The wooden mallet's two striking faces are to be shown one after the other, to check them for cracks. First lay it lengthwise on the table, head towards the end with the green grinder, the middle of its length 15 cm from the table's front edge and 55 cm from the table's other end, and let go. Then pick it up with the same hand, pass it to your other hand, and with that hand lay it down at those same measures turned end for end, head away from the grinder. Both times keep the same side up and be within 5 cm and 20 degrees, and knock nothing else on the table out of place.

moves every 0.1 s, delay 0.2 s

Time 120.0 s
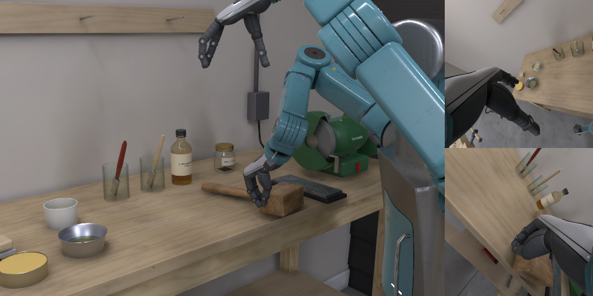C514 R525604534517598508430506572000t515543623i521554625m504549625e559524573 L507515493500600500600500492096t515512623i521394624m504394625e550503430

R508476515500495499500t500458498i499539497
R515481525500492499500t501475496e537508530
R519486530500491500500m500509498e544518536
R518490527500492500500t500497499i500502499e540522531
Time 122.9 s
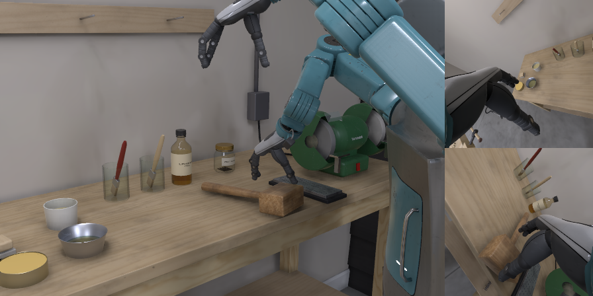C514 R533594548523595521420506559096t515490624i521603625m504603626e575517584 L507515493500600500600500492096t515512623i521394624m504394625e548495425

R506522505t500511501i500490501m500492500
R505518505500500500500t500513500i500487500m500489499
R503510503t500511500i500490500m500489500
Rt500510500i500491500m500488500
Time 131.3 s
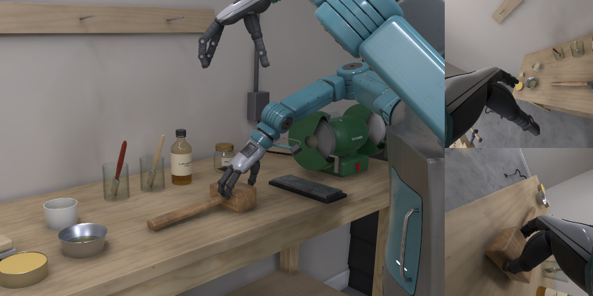C514 R511605558482594530425506435068t515506625i521588625m504589625e595535597 L507515493500600500600500492096t515512623i521394624m504394625e548495425

R500491499 Lt500492502i500505501
R500482499500498500500 Lt500498501i500502501m500502500
R501475497500494501500e509501502
R501471495500490501500e508503502
R502472493500486500500e505501501
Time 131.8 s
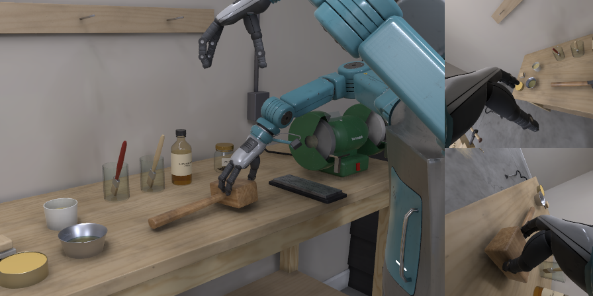C514 R511602558483594529425507434068t516506625i521588625m504589626e595535597 L506515493500600500600500492095t515507624i521398625m504396625e548495425

R502475492500483500500e503497500
R502480492500481501500e500497499
R501486492500481501500e498496499
R501492492499481501500
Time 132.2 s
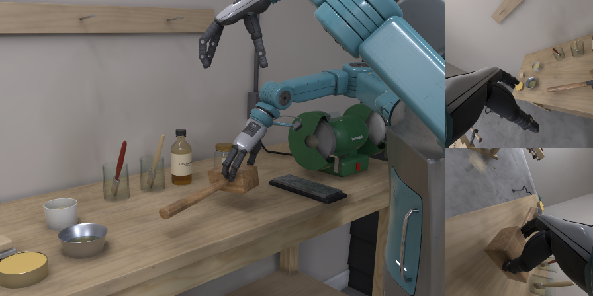C514 R512590555476594525442507419068t516506625i521588625m504589626e598535597 L506515493500600500600500492096t515509624i521397625m504396625e548495425

R501496492499481501500
R501498493500481500500
R501498492500481500500
R501499492500481501500
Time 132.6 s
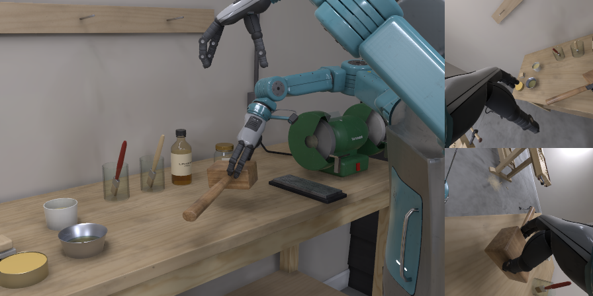C514 R512587551470594517467506406068t516506625i521588625m504589626e596533597 L507515493500600500600500492096t515509624i521397625m504396625e548495425

R500499493500481501500 L500501500501500500500
R500499493499481501500 L499506501504502499500
R499499493499480500500 L496513502508503498500e490504482
R499499493500480500500 L493519503512504498500
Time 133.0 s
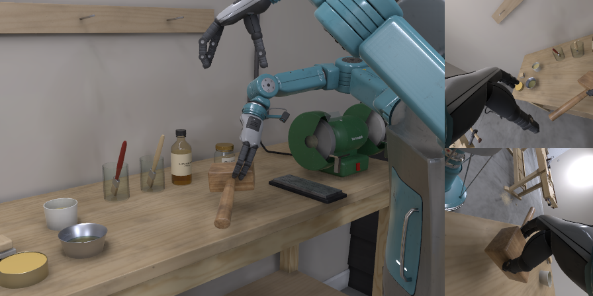C514 R512587548466594508495507400068t516506625i521588625m504589626e591531595 L507515493500600501600500491096t515509624i521397625m504396625e547495424

R499498492500481501500 L492522504514505498500
R499499492499481501500 L492525505516506497500
R498499493499481500500 L491526505517506497500
R498499493500481500500 L491529505517506497500
